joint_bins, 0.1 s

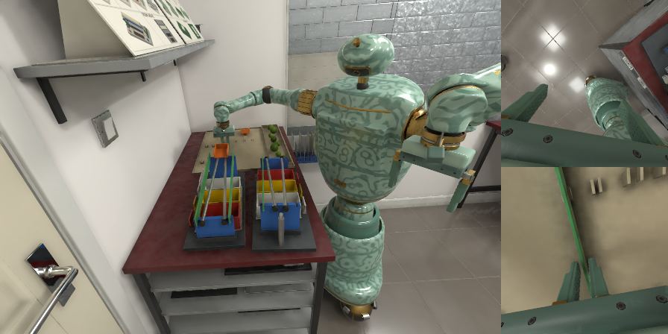R joints 117 100 -110 98 -125 102 -88, 357 -590 41, 0 0 -100, 82 -57 0, 15. L joints 12 138 8 123 160 -84 53, 384 331 250, 1 0 -100, 0 -100 0, 110. Torso joints 238. Base. Camera 936 457 592, -50 -71 -50, -80 60 -6

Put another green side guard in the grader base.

127 127 127 128 129 126 129 34 128 128 128 128 128 128 128 255 128 128 128 128
